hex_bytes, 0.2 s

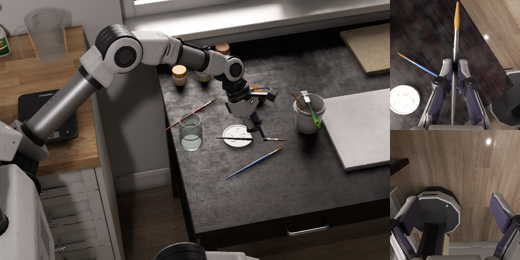R 202 1379 661, 0 100 0, 19 0 -98, 96. L 126 1301 1233, 38 88 -29, -45 -10 -89, 8. Camera 1493, -3 72 70, 100 4 0

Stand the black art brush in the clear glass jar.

7FF7FB7FE8008008000006B47735CC79EA42871FFF
